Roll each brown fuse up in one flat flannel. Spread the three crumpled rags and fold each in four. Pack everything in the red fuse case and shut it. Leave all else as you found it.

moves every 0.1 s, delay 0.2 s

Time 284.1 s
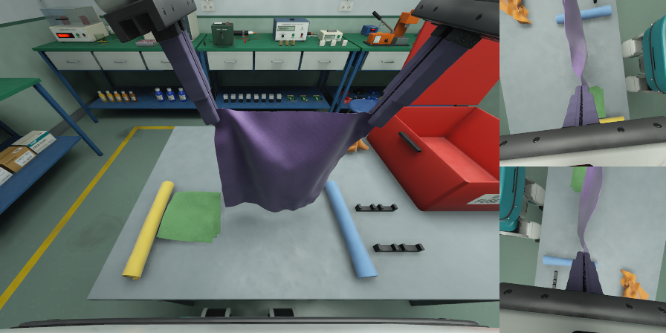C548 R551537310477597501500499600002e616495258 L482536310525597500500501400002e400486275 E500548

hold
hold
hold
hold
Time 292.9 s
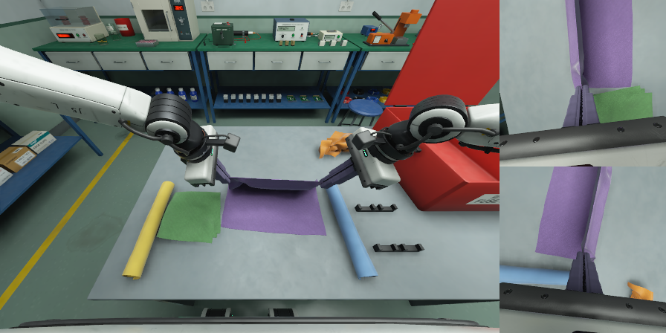C548 R552598318469592522500477597002e628519255 L480597323521593531499531405002e402499285 E500548

R500515480505500501500 L500514483507500500500
R500516481504500500500 L499516483506500500500
R499518482503500500500 L498519484505500500500
R499520482503500500500 L498520485505500500500
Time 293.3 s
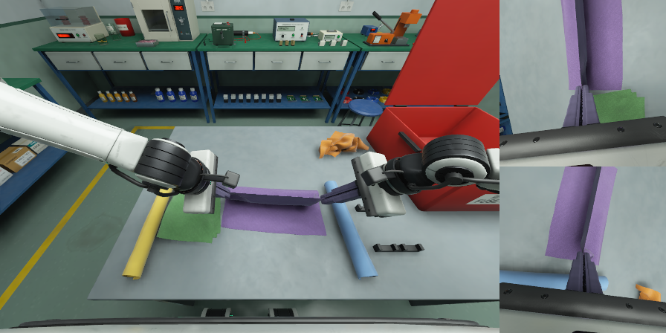C548 R551604309467590530501469595002e632527245 L480604315521589540499541409002e402505288 E500548

R500521483503500500500 L499520485505500500500
R500520484503500500500 L499519486504500500500
R500516487503500500500e502512490 L498516489503500500500e499528506
R500512490e502510492 L498513491503500500500e498526504
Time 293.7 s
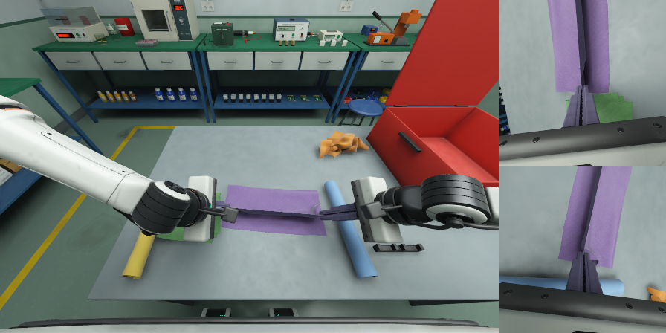C548 R551613301467588534501464593002e634531240 L480613308521586546500548412002e403515292 E500548

R500507494 L499507495e500515502
R500502499
L500500500
hold
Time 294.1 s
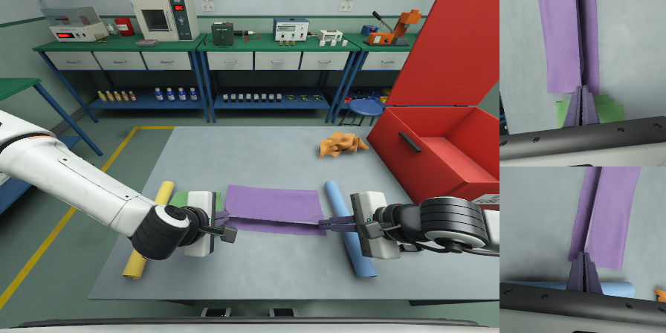C548 R551616299467588535501463593002e634533238 L479616306521585549500550413002e403522293 E500548

R500500500501500499514 L500500500500500500514
R501500498 L500500498
R501500496500500500528 L499500496500500500528
R500500494 L500500494
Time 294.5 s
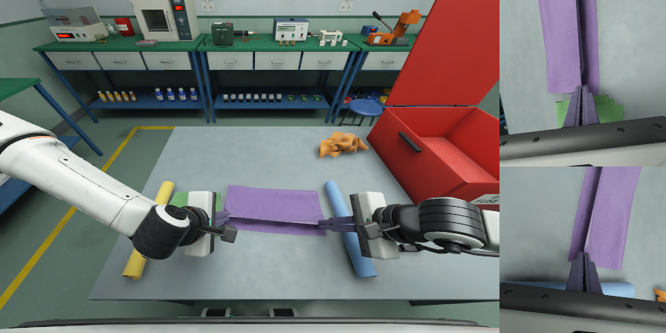C548 R551617298468588536500462593015e634533238 L479616306521585549500550413002e403522293 E500548

R500500494 L500499494
R503497494497500501500 L499496494498500500500
R504492494495500501500 L497492494496501500500
R506486495492500502500 L495487494494502500500
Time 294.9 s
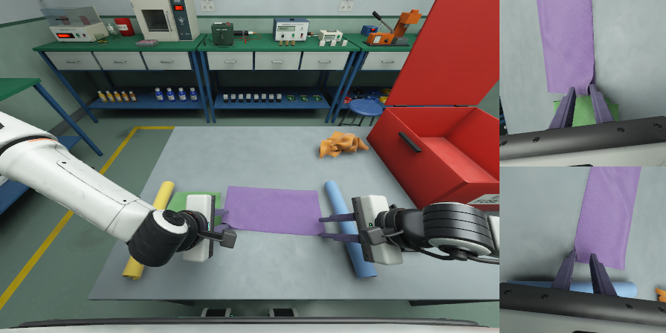C548 R552616296467588534501464593030e634534235 L479616303522585547500549413030e402522293 E500548

R507482495489500503500 L494483494492502500500
R506481496489501503500 L493481495492502500500
R505483497490502502506 L493481497493502500500e486474482
R502485500492504502500 L493483499494501500500
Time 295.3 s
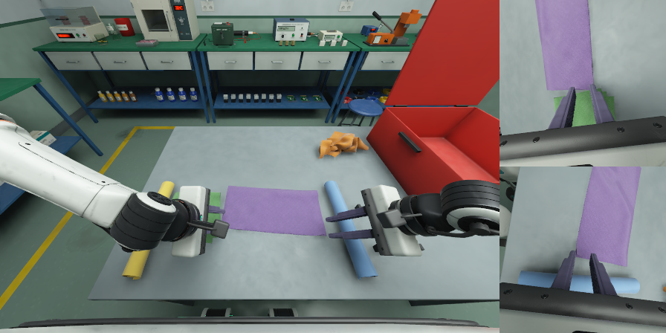C548 R554609294464591522503478597030e635533231 L476609300523590538497539408030e396513287 E500548

R499487502494506501511 L493485501494500500500
R496488505494508500500 L492486504495500501500
R494488507493510500506 L490486505496500501500
R493488509492513500500 L490486505496500500500
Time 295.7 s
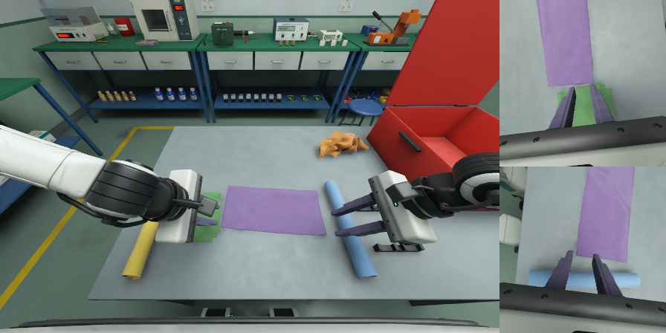C548 R554602294464592515512489599041e634531235 L473601301523593530496532405030e391505280 E500548

R492489510492514499505 L489485506496499501500
R491489512493515499500 L489485508496499501500e493491488
R491489512493516499506 L489486508496499501500
R490489513493516498500 L489486508496498501500
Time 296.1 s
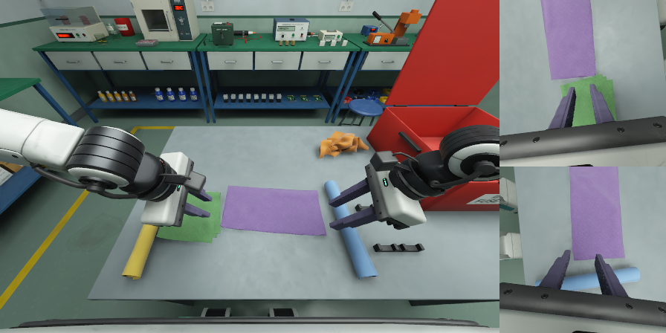C548 R551597299467594511532500595052e632527246 L468595304522594524496526403030e386501274 E500548

R489490514493517498505e488486527 L489487508496498501500
R490491514493517498500e488485524 L489488508497498501500
R490491513494516498506e487485522 L490487508497498501500
R490492513495516498500 L491488508497499501500
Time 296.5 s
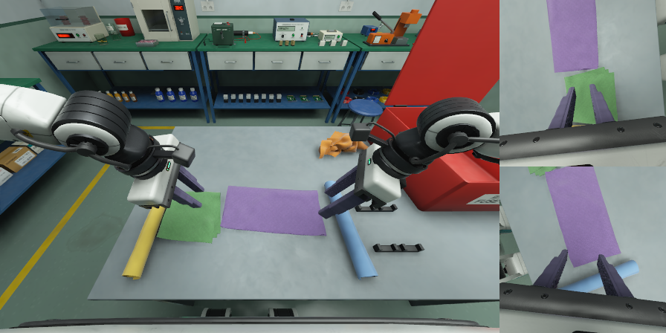C548 R546593305472596508555509583063e627521257 L464589307520596519499520402030e383500270 E500548

R491492513495515498505 L491490508497499501500
R491492512496514499500 L491491507498498501500
R492493510497513499506 L493491506498498501500
R494495508497510498500 L494492505498499501500
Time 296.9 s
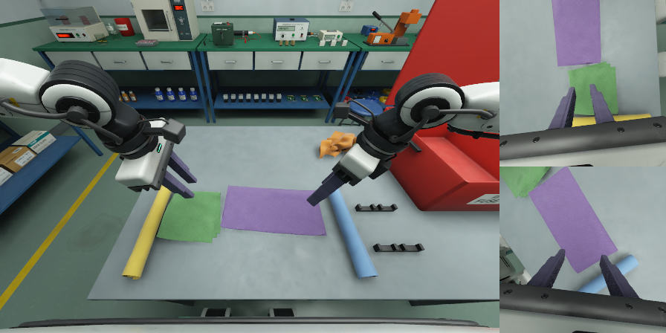C548 R542589310477597506573513567074e621516266 L460584310519597516501516401030e381500268 E500548

R495496507497508499500 L495494504
L497497502
R500499501500501500500
L500499500
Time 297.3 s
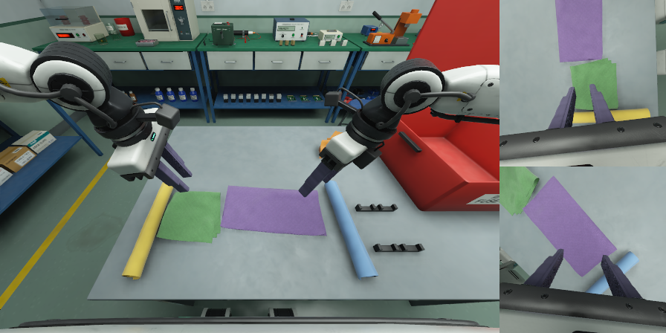C548 R540587313479598505581514557080e618514270 L458581312518597514501514401030e381500267 E500548

R500500500
R499501500500501500503 L500500500499499500500
R494505500499504499500
R489510500497508497507 L500501500500500500500
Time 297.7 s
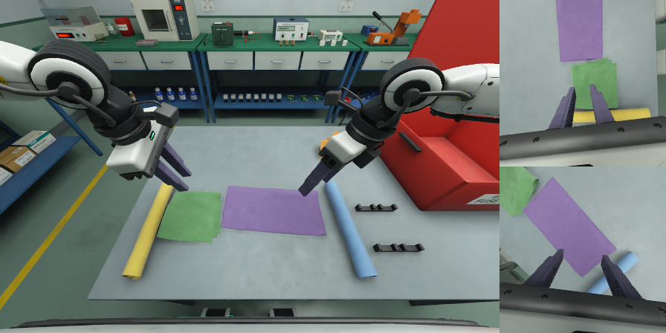C548 R540587313479598505582514556080e617514270 L457581312518597514502514401030e381500268 E500548

R484514501497512496500
R482515501497514496500
R481516501496516496500
R480517501496517495506
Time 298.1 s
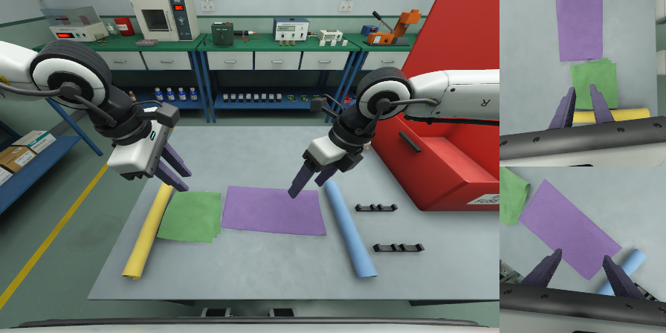C548 R534593313485599504590512541087e610512278 L457581312518597514502514401030e381500268 E500548

R480518501497516495500
R480518501498515495500e470499520
R482518501498514496500e471499517
R484517501499513497505
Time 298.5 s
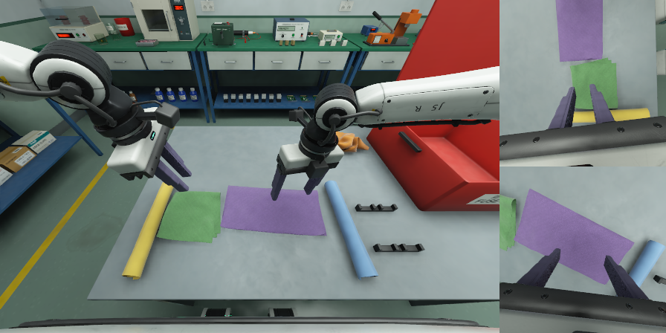C548 R525601314494600501598506517093e597512288 L457581312518597514502514401030e381500268 E500548

R488517500499511497500
R491516500500508498500
R493516500500506499500
R495515500500504499500
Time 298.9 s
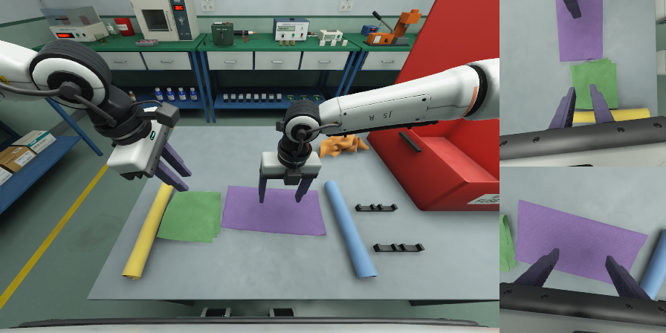C548 R519608314499600500600501500098e587513293 L457581312518597514502514401030e381500268 E500548

R496515500500503499500
R496515500500503500500
R497514500500503500500
R498512500
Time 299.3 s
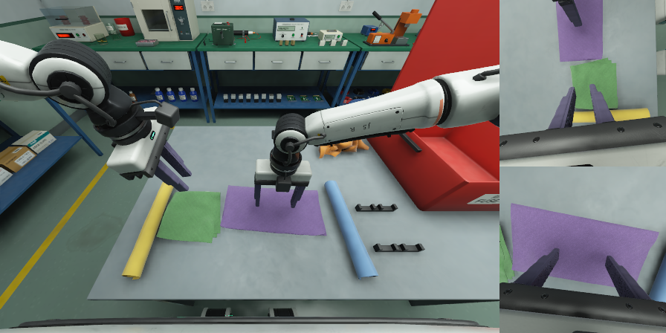C548 R517615314500600500600500494098e583517296 L457581312518597514502514401030e381500268 E500548

R499509500501501500500
R500506500
R500505500500500500500
R500504500
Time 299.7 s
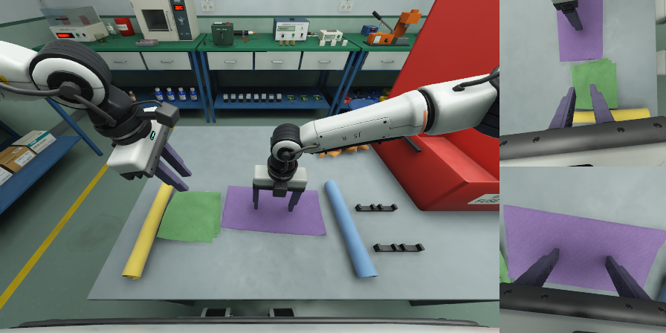C548 R517619314500600500600500492098e582519296 L457581312518597514502514401030e381500268 E500548

R500503500
R500502500
hold
R500502500500500500490
R500502500500500500490
R500502500500500500490
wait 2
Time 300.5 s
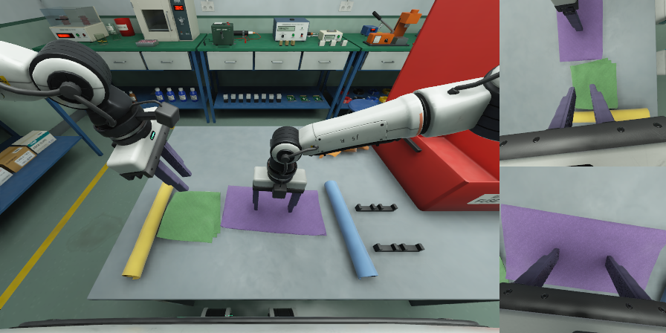C548 R516620314500600500600500492098e582520297 L457581312518597514502514401030e381500268 E500548

hold
R500502500500500500494
hold
R500502500500500500491
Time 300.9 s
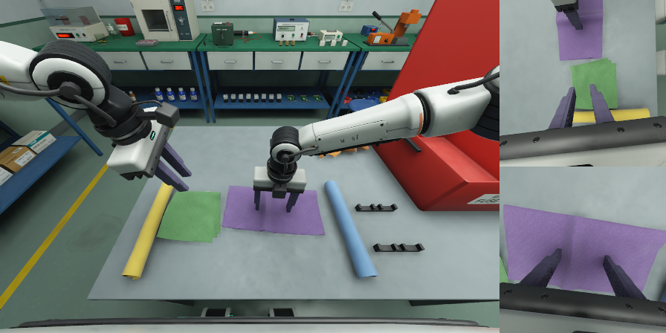C548 R516620314500600500600500492082e582520297 L457581312518597514502514401030e381500268 E500548

hold
hold
hold
R501502500500500500493
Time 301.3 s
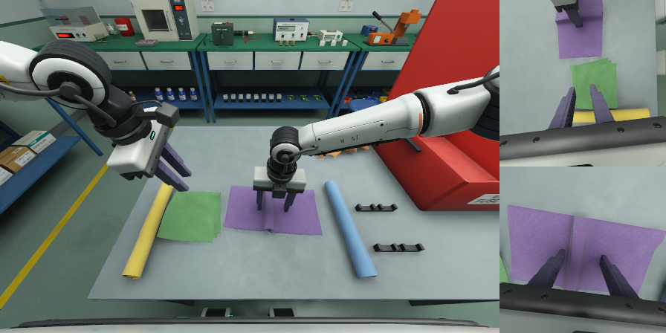C548 R516620314500600500600500492073e582520297 L457581312518597514502514401030e381500268 E500548

hold
R500502500500500500492
hold
hold
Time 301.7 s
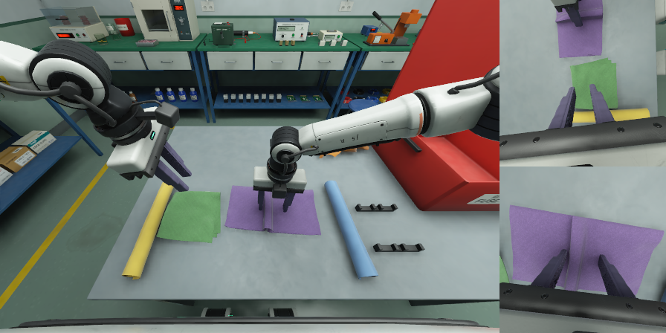C548 R516620314500600501600500492059e582520297 L457581312518597514502514401030e381500268 E500548

hold
R501502500499500500493
hold
R501502500500500500500
hold
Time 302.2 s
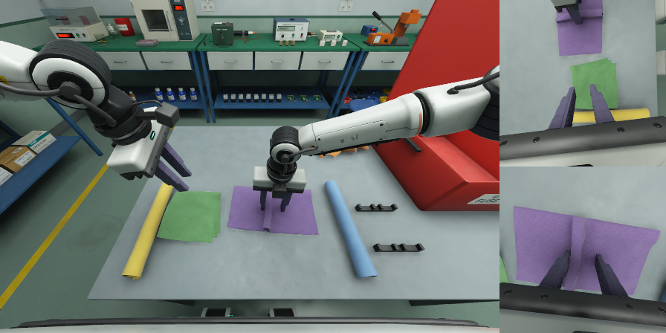C548 R516620314500600500600500492052e582520297 L457581312518597514502514401030e381500268 E500548

R501502500500500500492
hold
hold
hold
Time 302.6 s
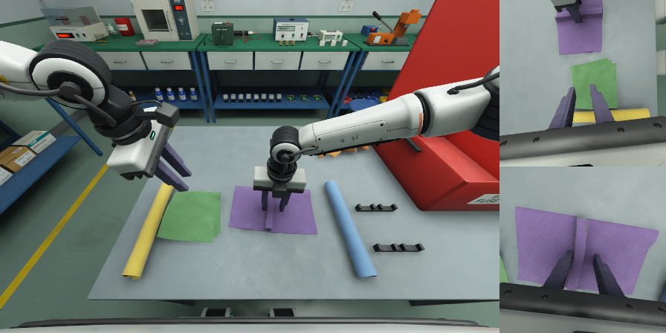C548 R516620314500600500600500492044e582520297 L457581312518597514502514401030e381500268 E500548

R500502499500500500492
hold
hold
hold
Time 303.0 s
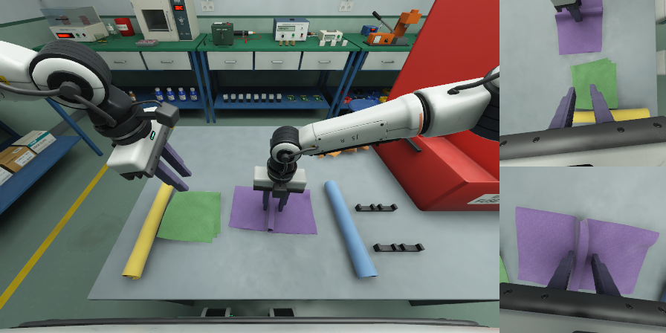C548 R516620314500600500600500492037e582520297 L457581312518597514502514401030e381500268 E500548

R500502500500500500492
hold
hold
hold
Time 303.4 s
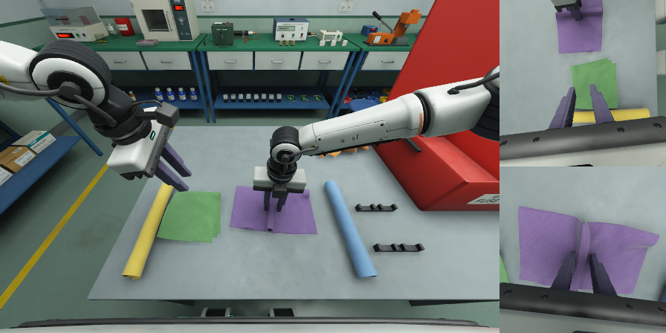C548 R516620314500600501600500492030e582520297 L457581312518597514502514401030e381500268 E500548

R501502499500500500491
hold
hold
hold
R501502500499500499493
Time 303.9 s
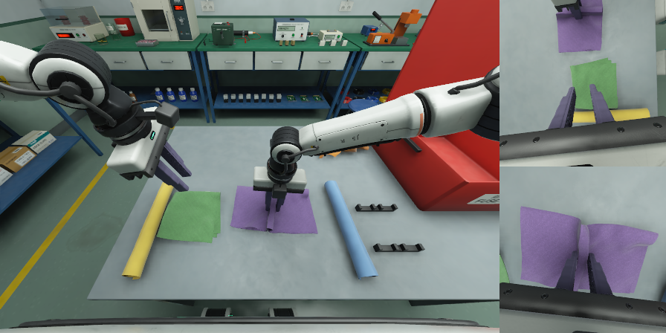C548 R516620314500600501600500492021e582520297 L457581312518597514502514401030e381500268 E500548

hold
R501502500500500500500
hold
R501502500500500500492
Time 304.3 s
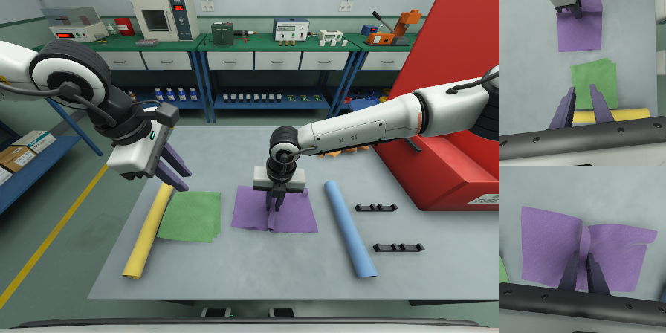C548 R516620314500600500600500492017e582520297 L457581312518597514502514401030e381500268 E500548

hold
hold
hold
R501502499500500500492
hold
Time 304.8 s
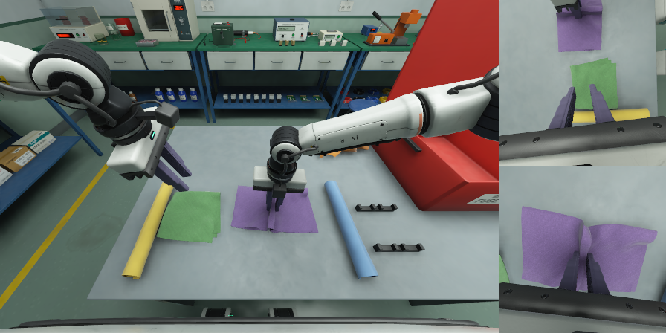C548 R516620314500600500600500492015e582520297 L457581312518597514502514401030e381500268 E500548

R501502500499500500493
R501502500499500499493
R501502499500500499493
hold
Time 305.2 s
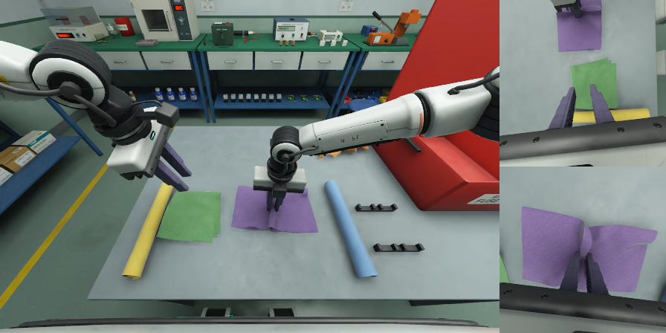C548 R516620314500600500600500492013e582520297 L457581312518597514502514401030e381500268 E500548

hold
hold
R501502500500500500510
R501502500500500500503
R501502499499500500519
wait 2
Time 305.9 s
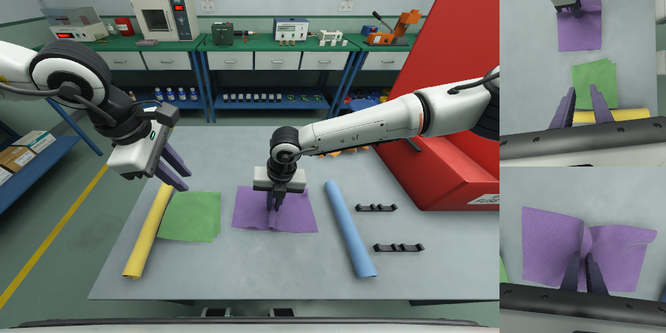C548 R516620314500600501600500492013e582520297 L457581312518597514502514401030e381500268 E500548

hold
hold
hold
R500502500500500500516
hold
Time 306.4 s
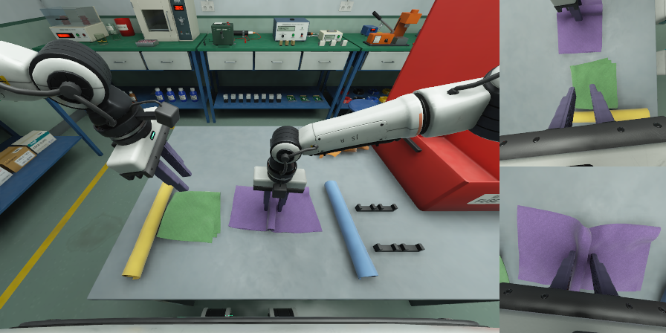C548 R516620314500600500600500492032e582520297 L457581312518597514502514401030e381500268 E500548

hold
hold
hold
hold
R501502500500500500510
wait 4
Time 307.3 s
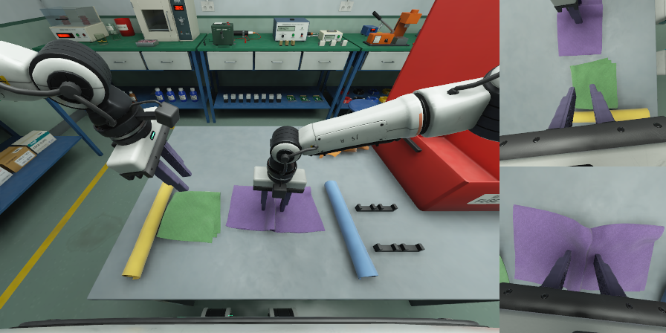C548 R516620314500600500600500492048e582520297 L457581312518597514502514401030e381500268 E500548

hold
R501502500500500500510
hold
hold
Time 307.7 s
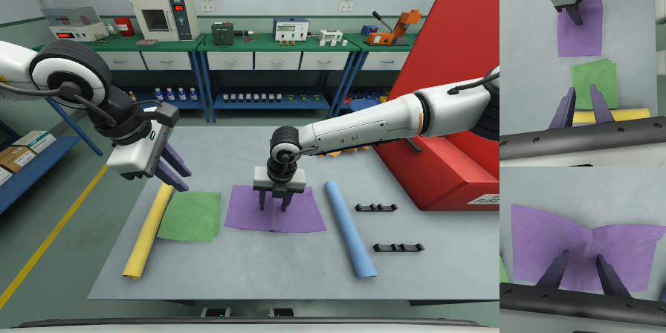C548 R516620314500600500600500492067e582520297 L457581312518597514502514401030e381500268 E500548

hold
hold
hold
R500502499500500500490
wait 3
R501502500500500500497
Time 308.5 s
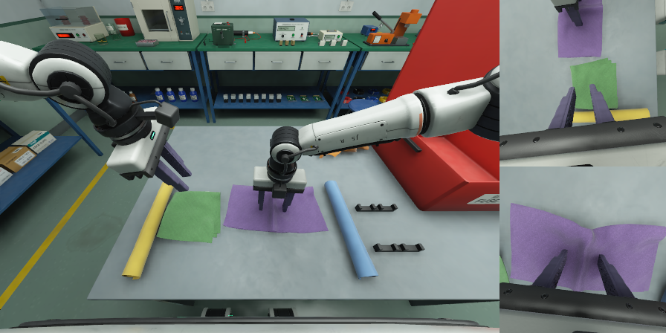C548 R516620314500600500600500492057e582520297 L457581312518597514502514401030e381500268 E500548

hold
R500502500499500500490
hold
R500502500500500500497
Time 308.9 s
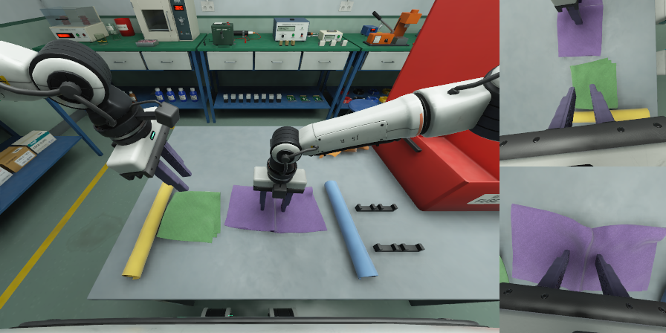C548 R516620314500600500600500492045e582520297 L457581312518597514502514401030e381500268 E500548

hold
R501502500500500500490
hold
hold
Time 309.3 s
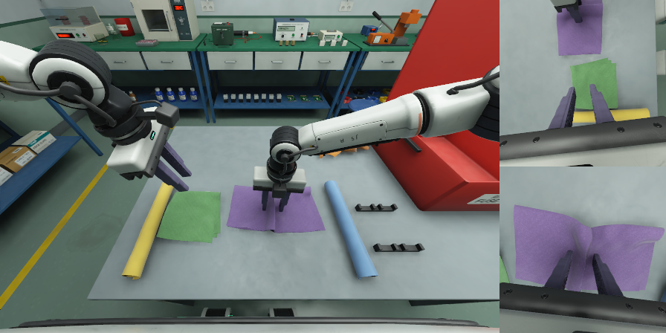C548 R516620314500600500600500492032e582520297 L457581312518597514502514401030e381500268 E500548

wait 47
R500502499500500500490
R500502499500500500490
R501502500500500500490
hold
R500502500500500500490
R500502499500500500497
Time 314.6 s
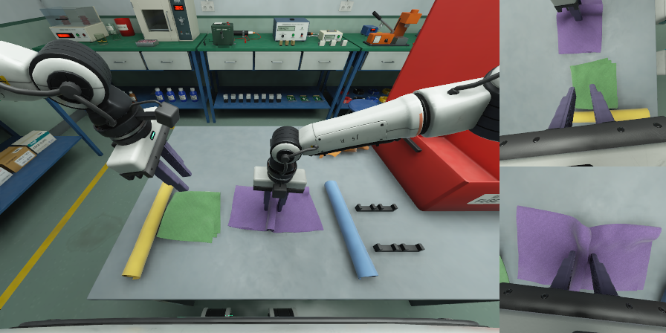C548 R516620314500600500600500492023e582520297 L457581312518597514502514401030e381500268 E500548

hold
hold
hold
hold
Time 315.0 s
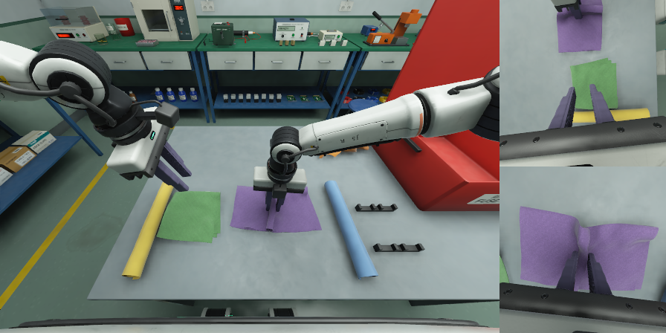C548 R516620314500600501600500492020e582520297 L457581312518597514502514401030e381500268 E500548

R500502500499500500490
hold
R500502500500500500497
hold
hold
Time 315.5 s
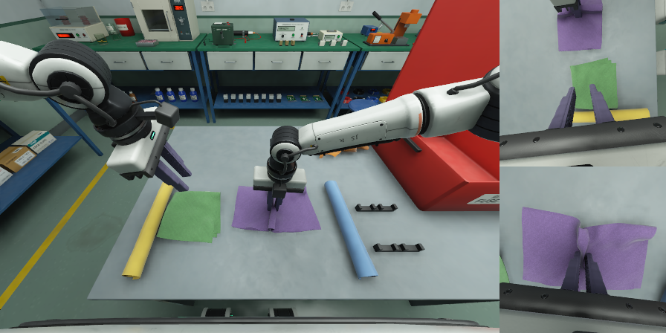C548 R516620314500600500600500492007e582520297 L457581312518597514502514401030e381500268 E500548

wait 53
R501500499
R501499499
R500497500500500500495
R500495500
R500492500
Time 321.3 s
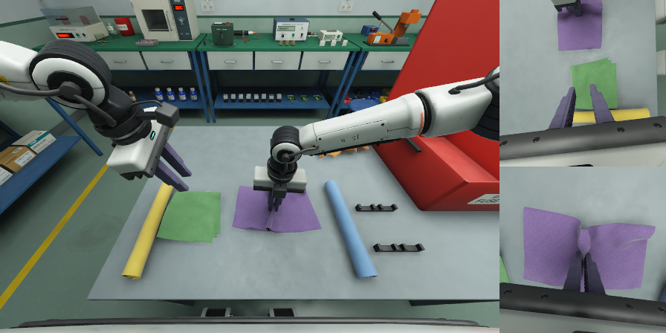C548 R517620314500600500600500492007e582520297 L457581312518597514502514401030e381500268 E500548

R500489500
R500486500
R500484500
R500482500e501488497
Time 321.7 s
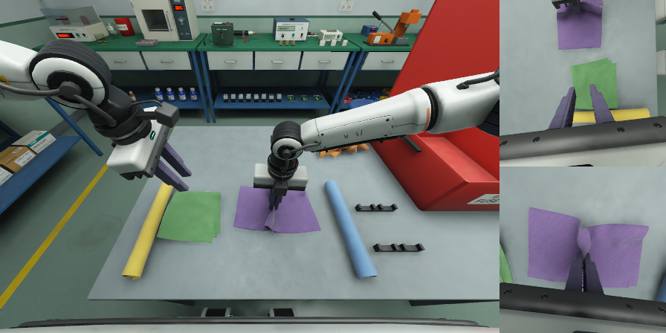C548 R516616314500600500600500492003e583517296 L457581312518597514502514401030e381500268 E500548

R500482500
R500485500 L500500500
R500489500
R500494500
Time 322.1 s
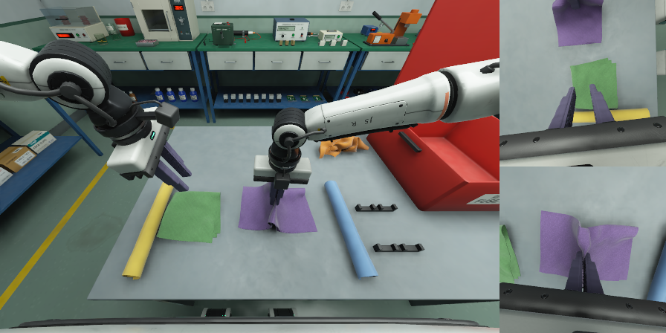C548 R516608314500600500600500492003e584513294 L457581312518597514502514401030e381500268 E500548

hold
hold
hold
R500500500
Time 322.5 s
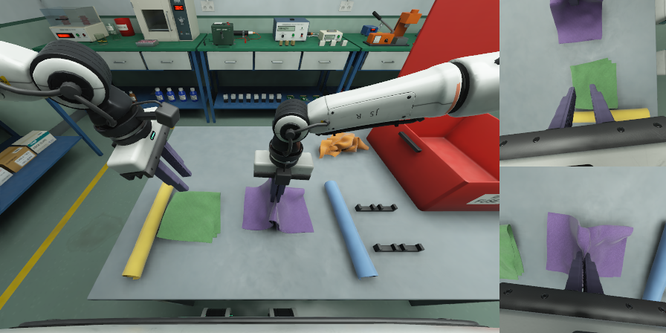C548 R516606314500600500600500492003e584512294 L457581312518597514502514401030e381500268 E500548

hold
R501496500
R502489499500499500500
R503483499
R504479499500499500500
R504476498499498500500
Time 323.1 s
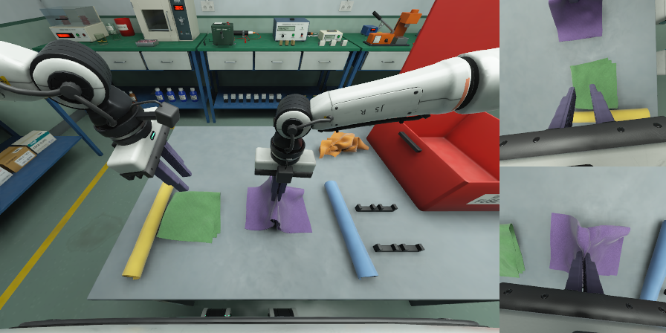C548 R517602314500600500600500493003e585510293 L457581312518597514502514401030e381500268 E500548

R504475498
R505474498500498500500
R505474498
R505474498500498500500
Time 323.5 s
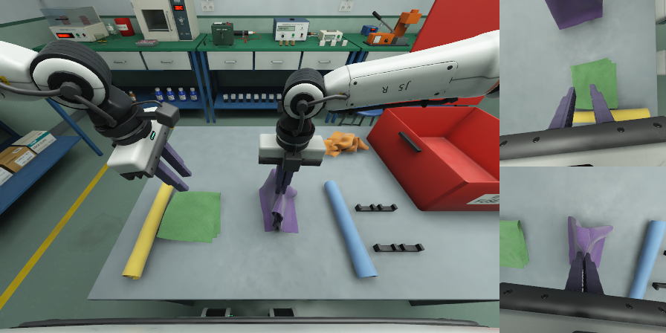C548 R519591313500600500600500495003e589506290 L457581312518597514502514401030e381500268 E500548

R505474498
R504476499500499499500e503488493
R504478499500498499500e501488493
R503481499
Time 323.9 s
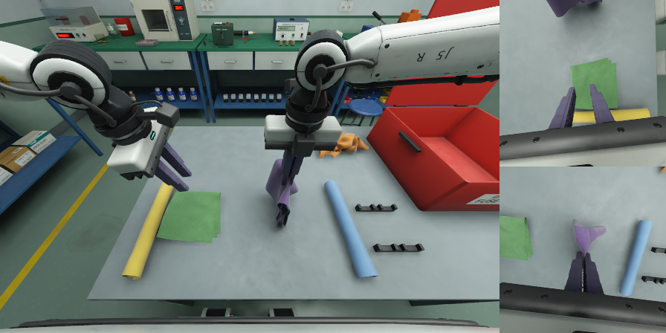C548 R521579312500600501600500498003e591501287 L457581312518597514502514401030e381500268 E500548

R503484499499499500500
R502490499
R501496500
R500499500
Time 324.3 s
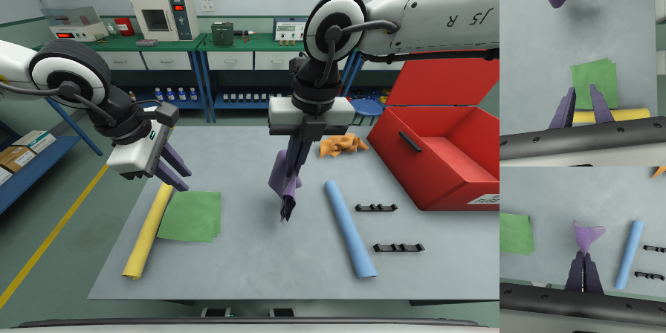C548 R523572312500600500600500499003e592498284 L457581312518597514502514401030e381500268 E500548

hold
hold
hold
hold
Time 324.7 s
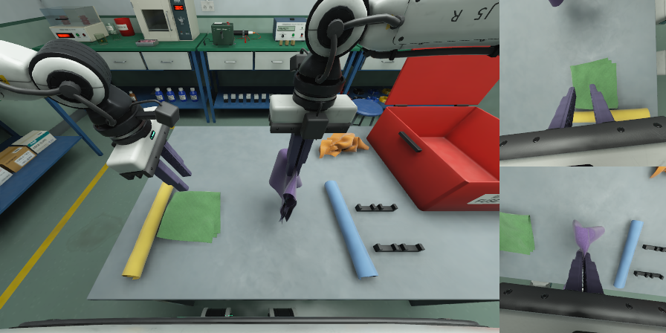C548 R523572312500600500600500499003e592498284 L457581312518597514502514401030e381500268 E500548

hold
hold
hold
hold
